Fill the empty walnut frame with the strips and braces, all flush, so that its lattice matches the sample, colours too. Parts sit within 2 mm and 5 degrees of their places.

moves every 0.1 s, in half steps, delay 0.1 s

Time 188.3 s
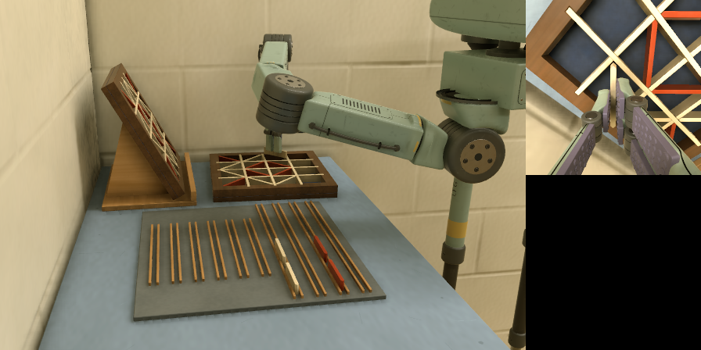C519 R509599601499600499438499422005e510554513

R500508500
R499508501
R499512501
R500516500
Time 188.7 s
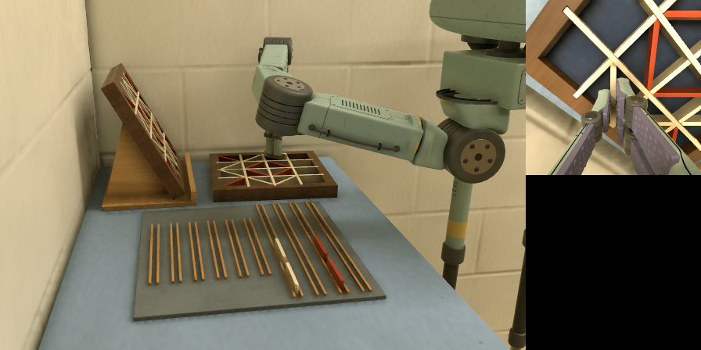C519 R509601601499600499438499422005e510555513

R501516499
R501514499
R500508500
hold
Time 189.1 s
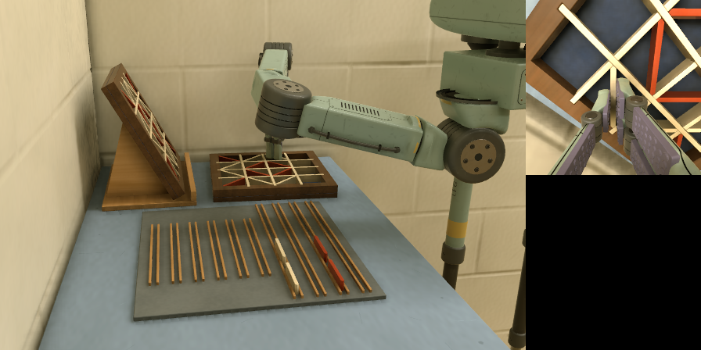C519 R510604601499600499438499422005e510556513

hold
R500502500500500500510
R500502500500500500503
hold
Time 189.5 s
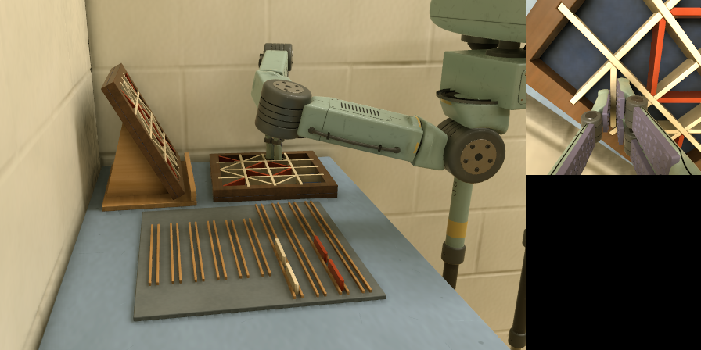C519 R510604601499600499438499422009e510556513

hold
hold
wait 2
R499490499
R500478497500498500510
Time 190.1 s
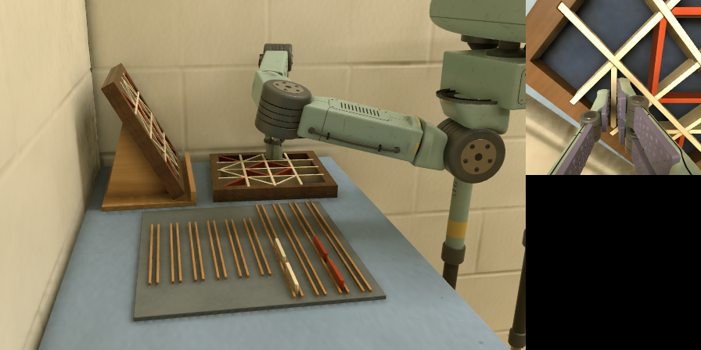C519 R510604601499600499438499422008e510556512

R503466483500490500500
R506462466500482500500
R506464446500472500500
R508470434500464500500
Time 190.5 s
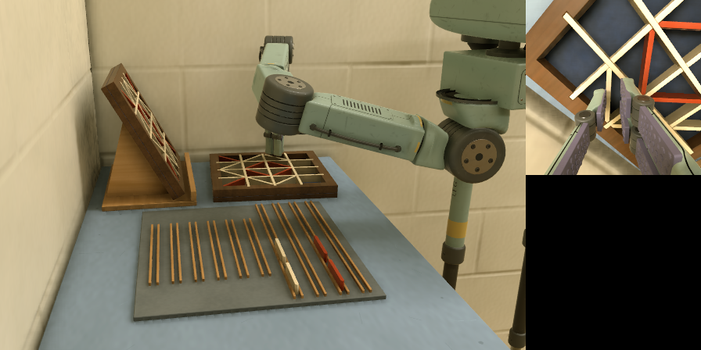C519 R510598597499600499445499416018e511552506

R509478427500460500500
R509484427500460500500
R509486424500460500500
R511488425499460499500
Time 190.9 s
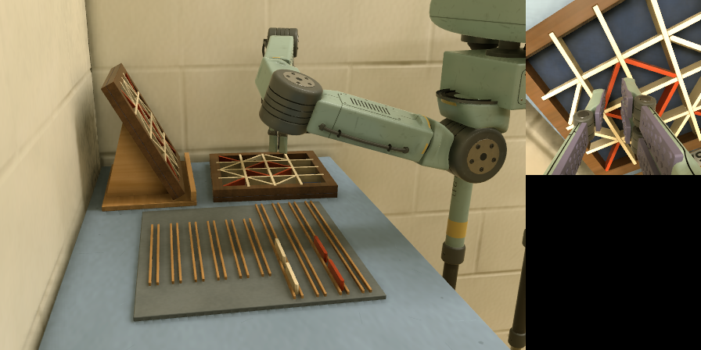C519 R512593581499600500471499404018e514549491

R509492427499460499500
R509492427499460499500
R509494427500460500500
R509494427500460500500
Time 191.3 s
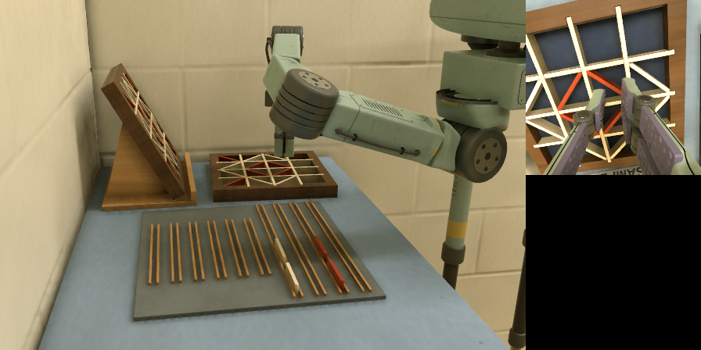C519 R514591566499600499499499400018e520547476

R511496425499460499500
R509498424499458499500
R509498427500460500500
R509498427500460500500
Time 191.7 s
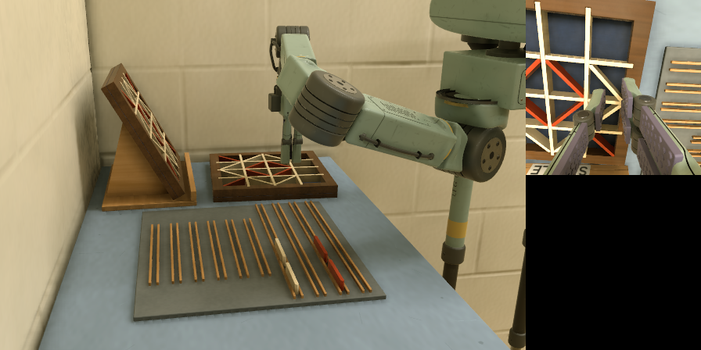C519 R516591551499600499528500404018e529546461

R511498425499460499500
R511500425499460499500
R509502427500460500500
R509502427500460500500
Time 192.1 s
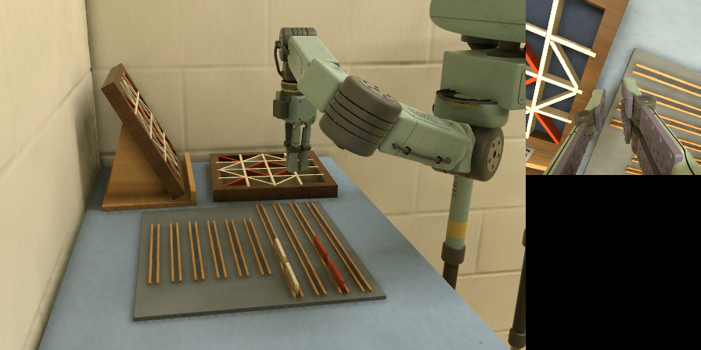C519 R518590535499600499555500416018e541546447

R509502427499460499500
R511502425499460499500
R511504425500460500500
R509504427500460500500
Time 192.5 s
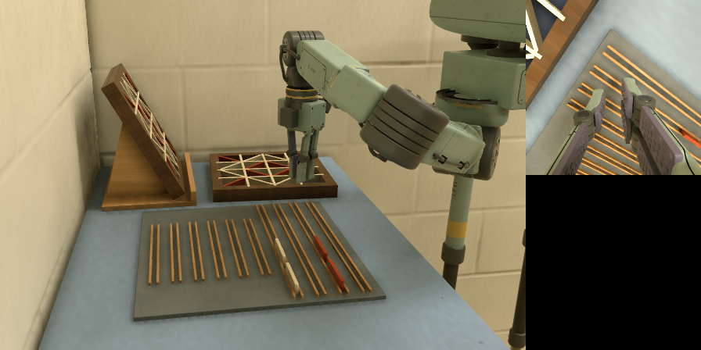C519 R520591520499600500576500435018e555548436

R508506428500460500500
R509506427499460499500
R509506427499460499500
R511508425500460500500
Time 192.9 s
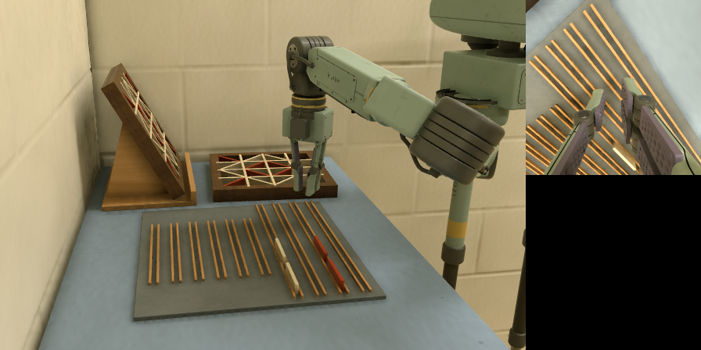C519 R522592505500600500592500460018e570550429

R511510425500460500500
R509512427500460500500
R509514427499460499500e578494488
R509516429499462499500e583472497
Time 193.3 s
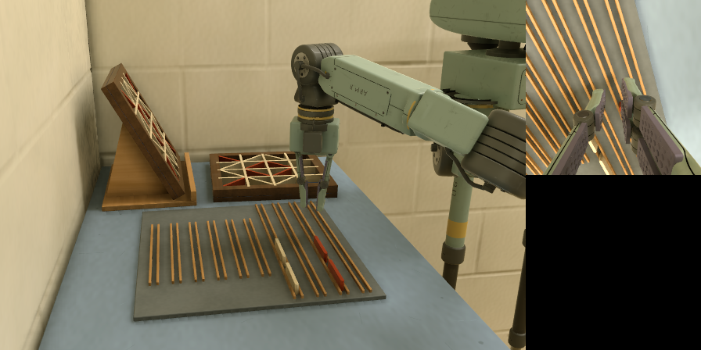C519 R524594489500600501599500488018e586552424

R509516435499466501500e575474502
R508518445499472501500
R506520463500480500500
R502518476500486500500
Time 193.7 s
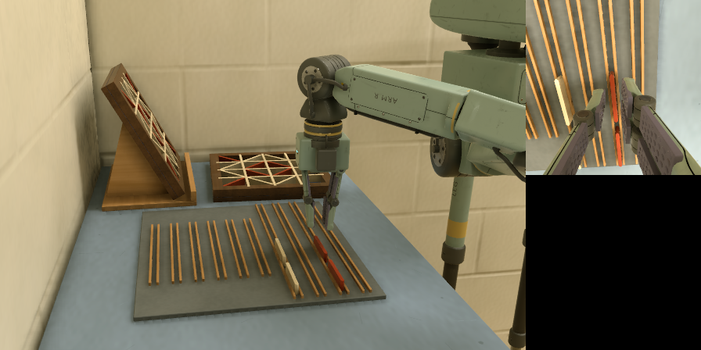C519 R526597478500600500600500509018e597550424

R502514487500492500500
R500510494
hold
hold
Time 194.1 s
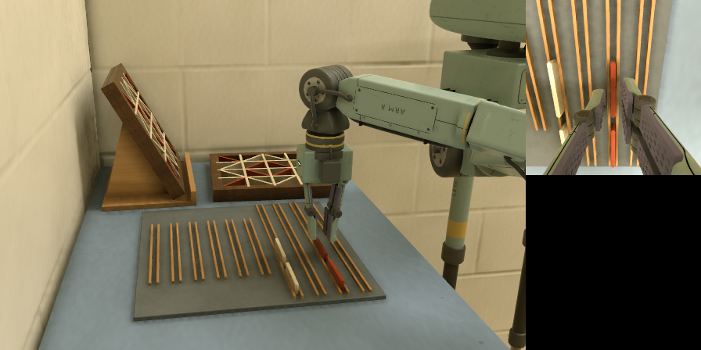C519 R526601474500600500599500516018e600551423

R500500500
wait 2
R500510500
R500520500
R500524500
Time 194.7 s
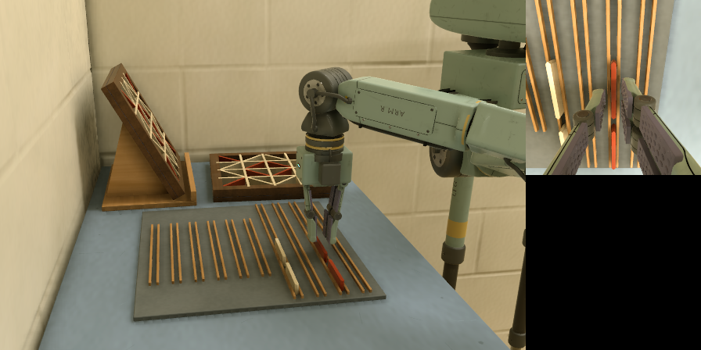C519 R526602474500600500599500516018e600552423

R501516501500500500482
R501510501
hold
hold
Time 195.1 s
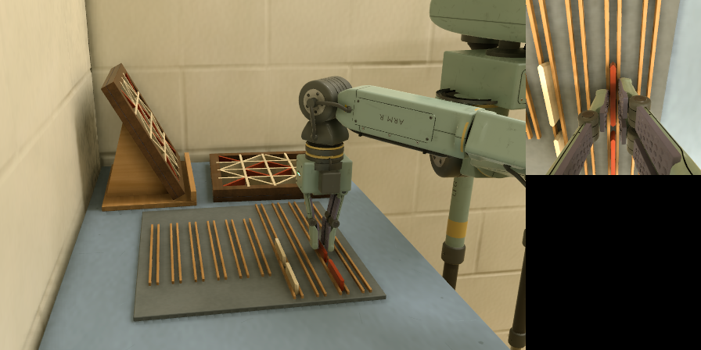C519 R526605474500600500599500516007e600553423

hold
R500490500
R499478501
R500462511500496500500
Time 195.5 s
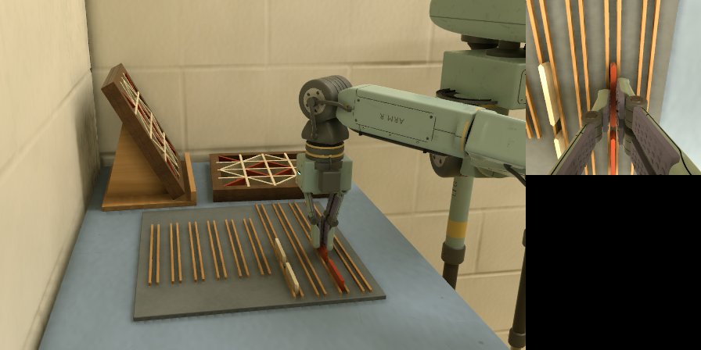C519 R526603474500600500599500516005e600552423

R501448530500492500500
R502446562499484499500
R502450591501478499500
R505464608501474499500e432448525
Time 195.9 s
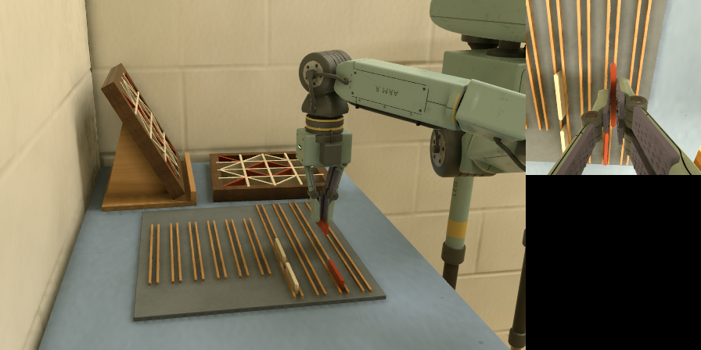C519 R526593486500600499597500526005e593542427

R504474613501472499500e416470520
R503484617501470499500e392492521
R503490617503470500500e382504528
R504496616504470499500e381506538
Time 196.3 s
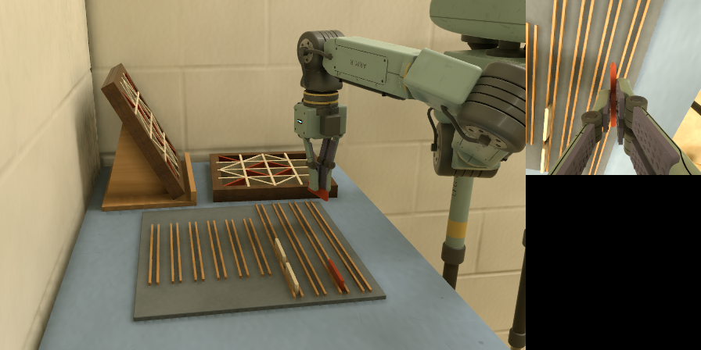C519 R527589509501600500589500545005e573538432

R504498619504470499500e374510551
R503502617501470499500e378504564
R503508617501470499500e379508577
R504514616503470500500e385516585
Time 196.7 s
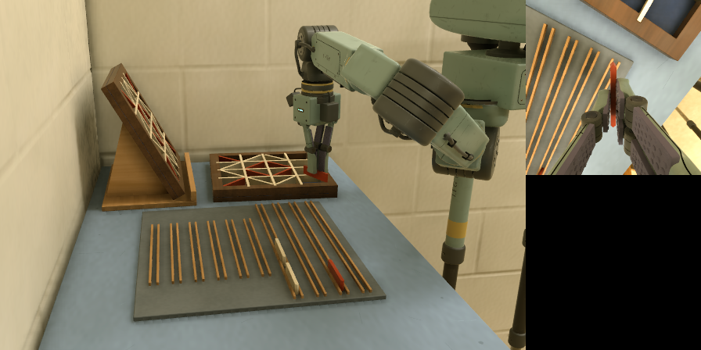C519 R528589533502600500577498563005e548538446

R504520613503472500500e393522588
R503526598503476500500e413522583
R502528576503480500500e444510563
R501528552503486500500e467502546
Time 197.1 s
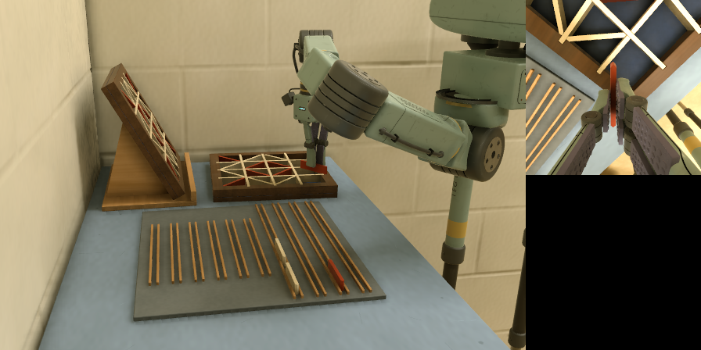C519 R529594554502600502565497576005e529542463

R500526531500492500500
R500520514
R500512506
R500506500
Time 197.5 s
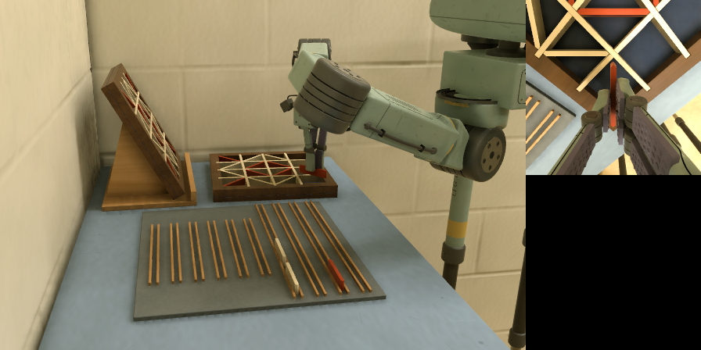C519 R529598558502600502562498578005e527541467

hold
hold
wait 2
R499506501503500500500
R497512503504498499500
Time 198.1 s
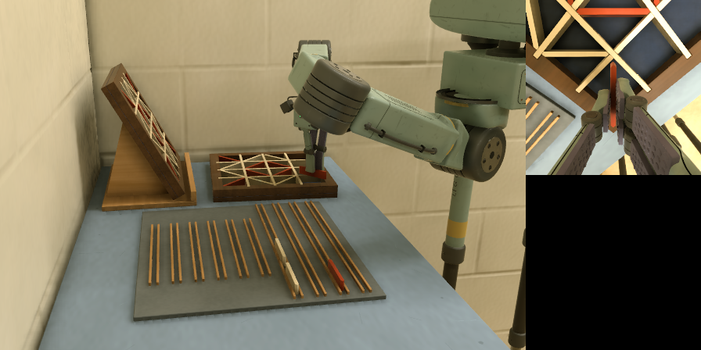C519 R529598558502600502562497578005e527542466

R497514503
R499510501
R501508499
R503508497
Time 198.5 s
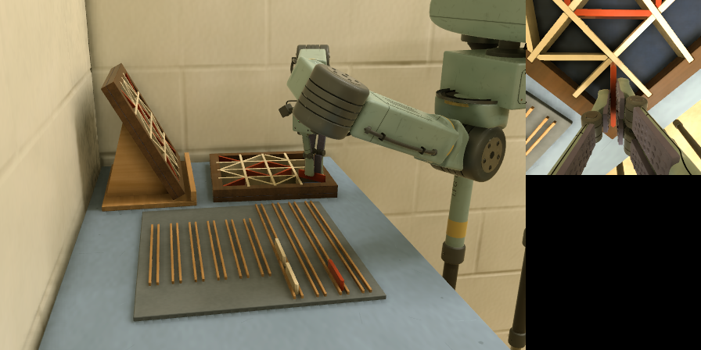C519 R529601558502600504562496579005e527543466

R501512499
R500518500
R500518500
R500514500
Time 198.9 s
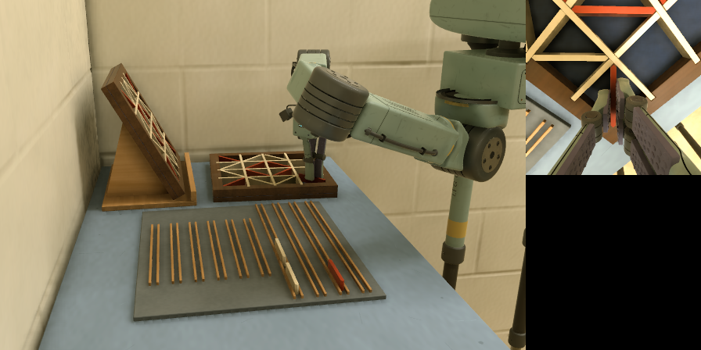C519 R529603558502600504562496579005e526544466

R500508500
hold
hold
R500502500500500500510
R500502500500500500503
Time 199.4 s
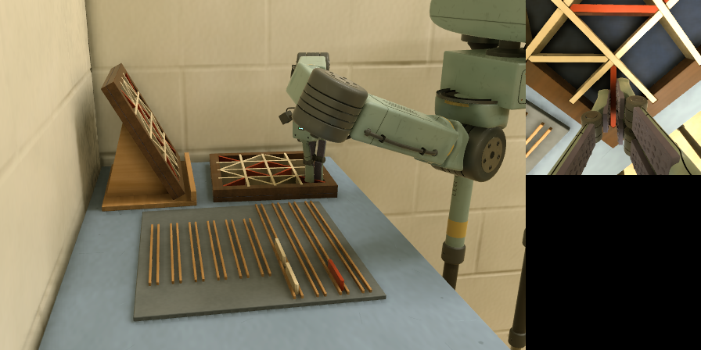C519 R529604558502600504562496579006e526545466

hold
hold
hold
hold
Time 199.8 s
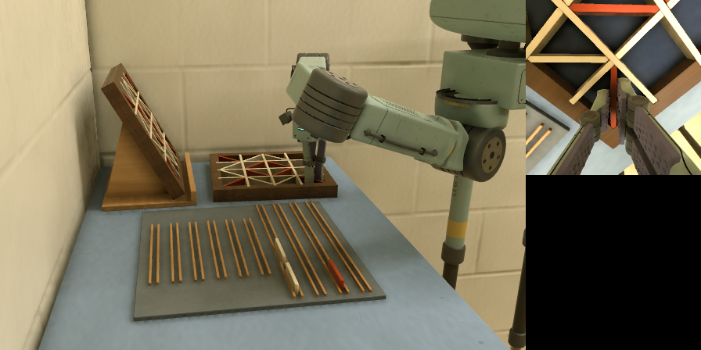C519 R529605558502600504562496579008e526545466

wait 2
R500492500
R500480497500502500510
R497466486500504500500
R492456469500508500500
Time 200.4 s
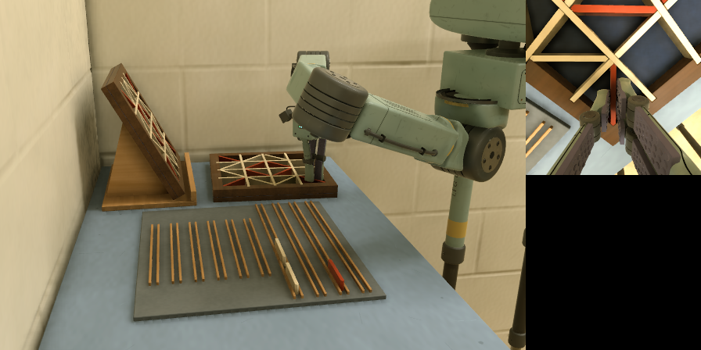C519 R529602558502600504562496578010e527544465

R485456439500514500500
R478460415499520501500
R477472402499524501500e549538424
R476480398499526501500e556540426
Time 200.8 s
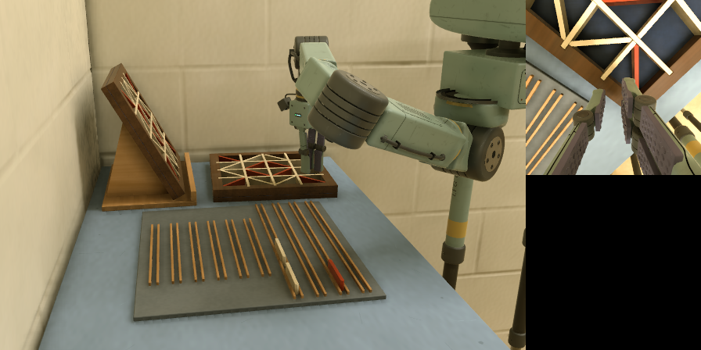C519 R526593544502600503571496571018e536547451

R476488395497526500500e573516429
R474492394496526501500e588490433
R476496395497526503500e588492442
R474498394499526501500e590498446
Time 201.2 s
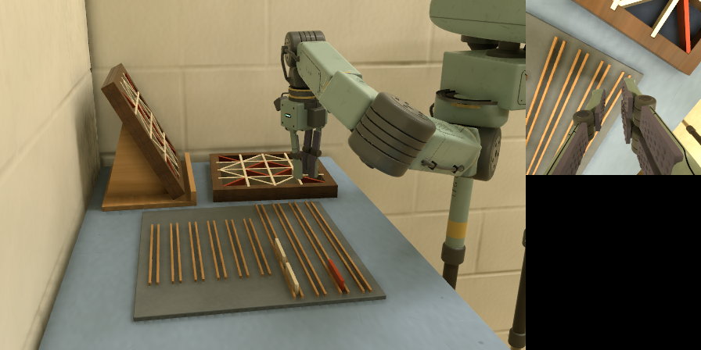C519 R520591523501600502583498556018e553549437

R476502395499524501500e581506457
R476504395496524501500e580498464
R476508398496526501500e574500470
R476512395499526501500e572498477
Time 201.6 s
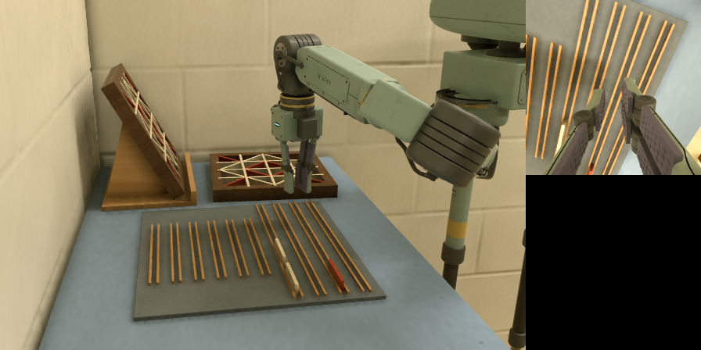C519 R515591501501600501591499541018e569550429

R476518398499524501500e565500481
R476520401497524503500e554508484
R480524414496522501500e544498491
R484526432497518500500e534496495
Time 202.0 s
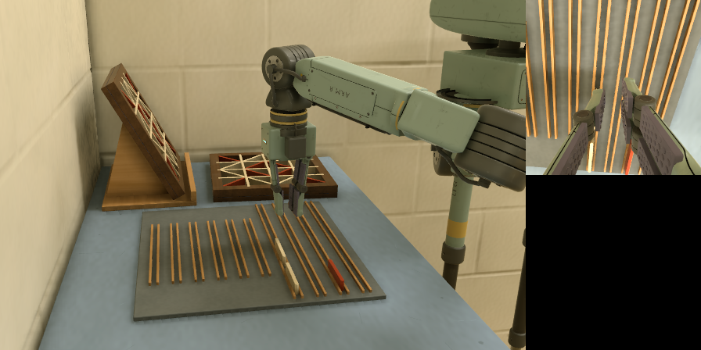C519 R510595480500600501597500524018e581551425

R489526455499512501500e521502496
R492524472499508501500
R496518487
R499510496
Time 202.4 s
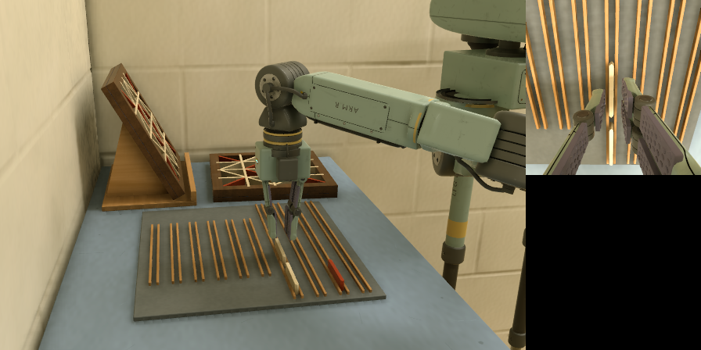C519 R508600471500600500599500516018e584552424

hold
hold
hold
R499512501
R499522501
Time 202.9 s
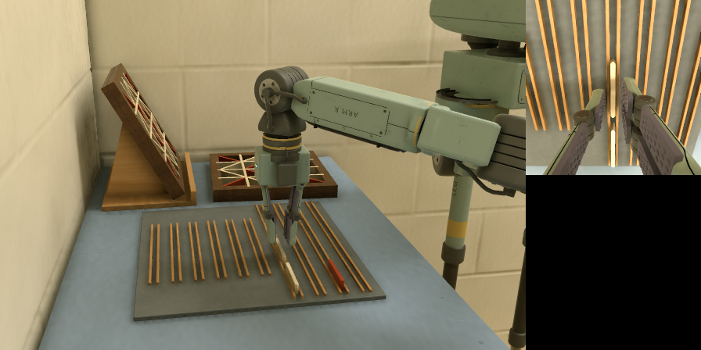C519 R508601471500600500599500516018e584553424

R500524500
R500516500501500501482
R500510500
R500506500
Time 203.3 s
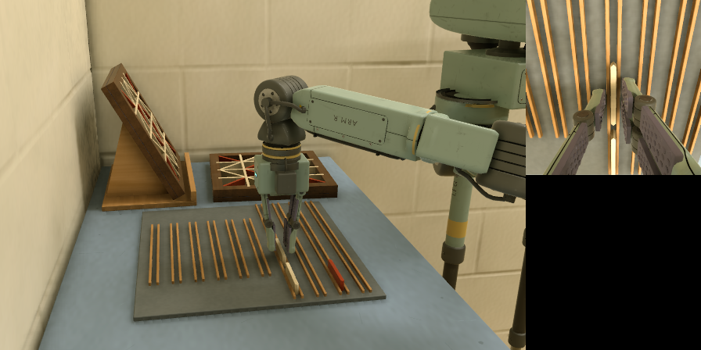C519 R508605471500600500599500516014e584555424

hold
hold
R500490500
R501478501
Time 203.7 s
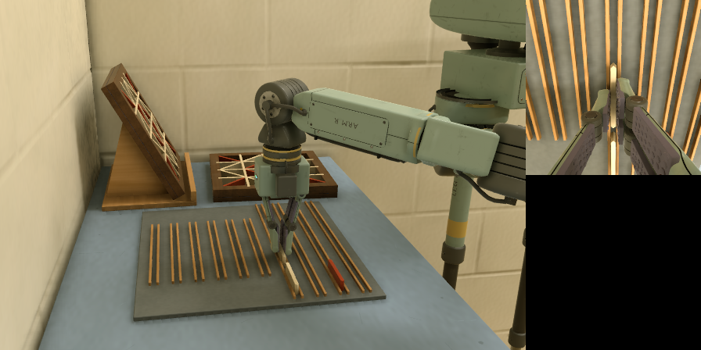C519 R508605471500600500599500516006e584555424

R503462514500502500500
R505452531500506500500
R511452560499514499500
R516456585499520499500
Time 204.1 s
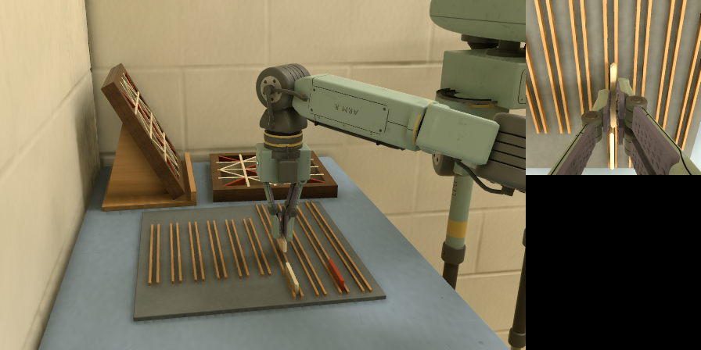C519 R509599474499600500599500514005e583551425

R517464601500524500500
R519474605501526499500
R519482608501526499500
R519486611501526499500
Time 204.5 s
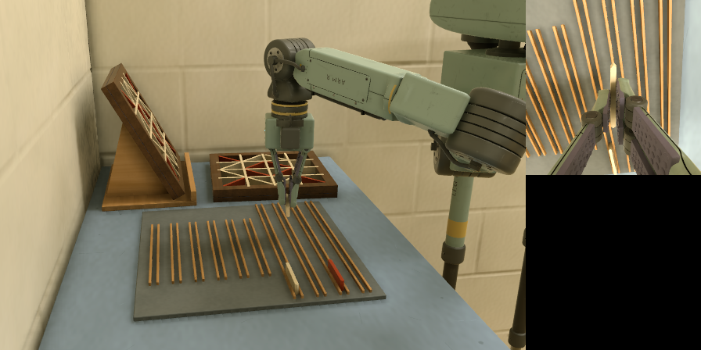C519 R513590496500600499600500496005e570543431

R520492612503526500500
R521494611503526500500
R520498609503526500500
R520500609501526499500e406506558
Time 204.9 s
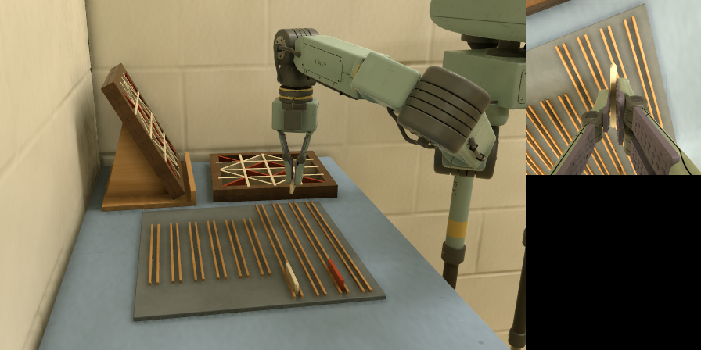C519 R517589519500600499597500477005e555538441

R520502609501524499500e403512567
R519504611501524499500
R520508612501526501500e414502584
R521512611501526501500e411520592
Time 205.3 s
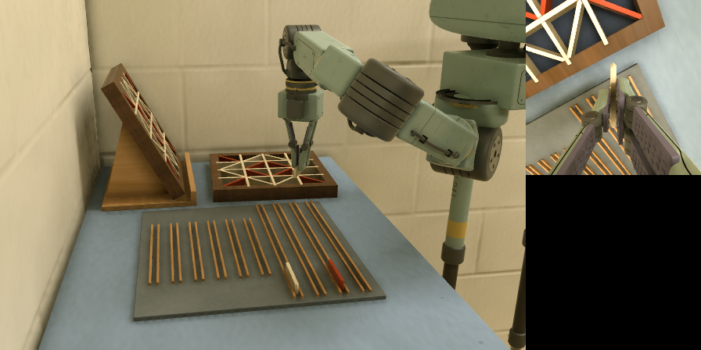C519 R521589542501600499592499460005e536539457

R520516606503526500500
R519520605501526499500
R515522592501522501500
R512524572501516501500
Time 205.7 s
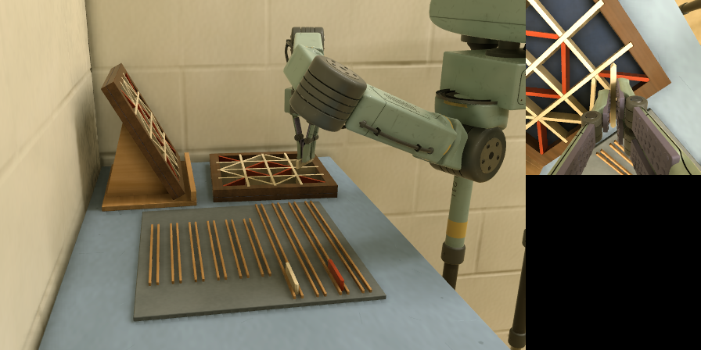C519 R525592561501600499584499446005e524540472

R508524548503510500500
R504524530503506500500
R501518513
R501510504500502500500
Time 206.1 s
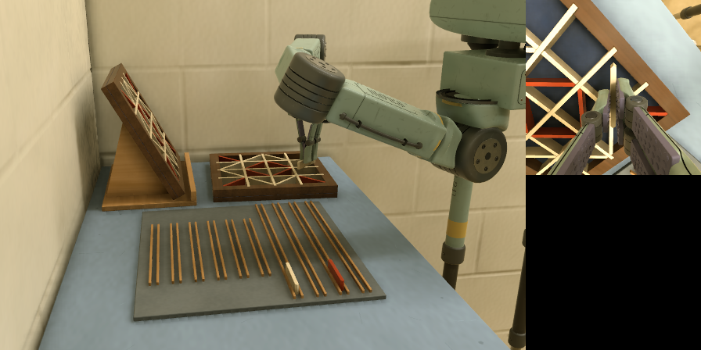C519 R527598573500600500579500438005e519541483

hold
hold
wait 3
R500506500
R501512501
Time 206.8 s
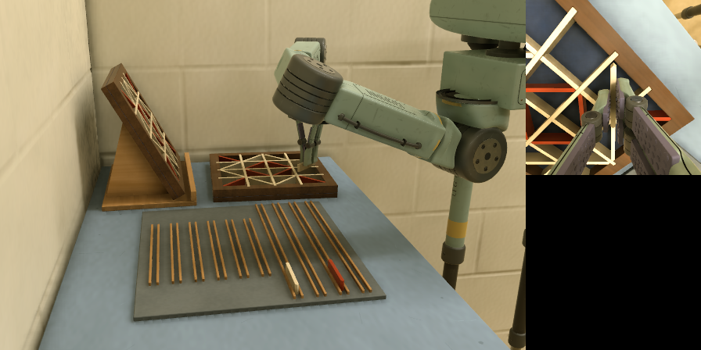C519 R527598573500600500578500438005e519542484

R501512501499500499500
R500510500
R499508499
R499508499
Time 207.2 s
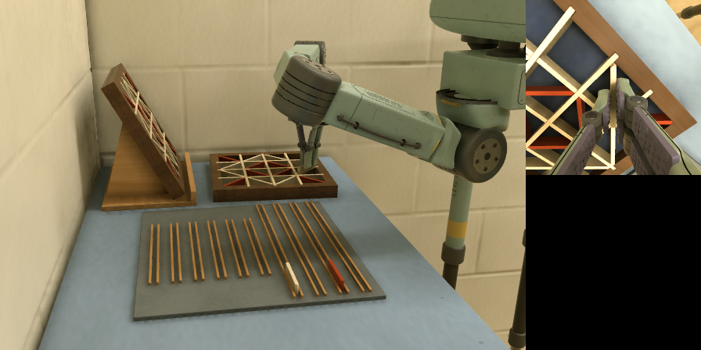C519 R527601574501600499578499438005e518543484

R500512500
R500516500
R500518500
R500514500
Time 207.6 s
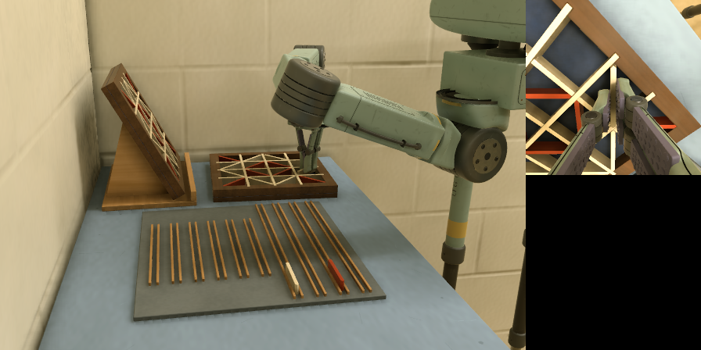C519 R527603573501600499578499438005e518544484

hold
hold
R500502500500500500510
R500502500500500500503
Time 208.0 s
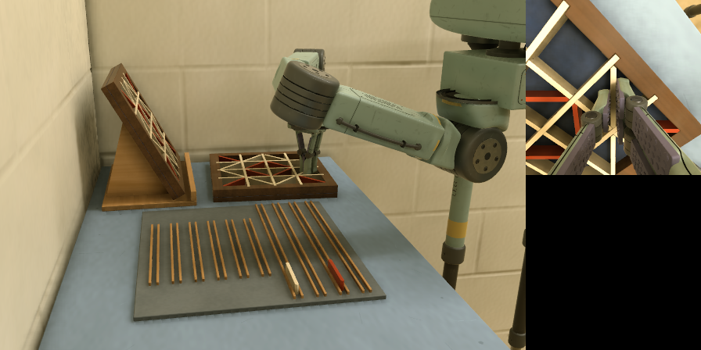C519 R527605573501600499578499438005e518544484

hold
hold
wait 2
R500490500
R500478497500500500510
